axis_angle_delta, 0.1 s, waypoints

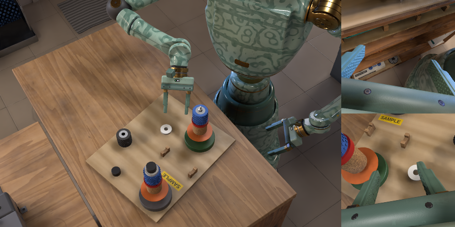R 478 -115 968, 69 27 -68, 37 -93 1, 64. L 291 203 737, 35 -70 -63, -91 -42 -4, 110. Base. Camera 1275 352 2196, -51 -31 -80, -48 88 -4

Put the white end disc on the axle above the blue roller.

right position: 2.2 -2.1 -2.2; rotation: 0.06 -0.42 0.91 1.7
left position: 0.1 0.0 0.1
base: 0.0 -0.1 0.0
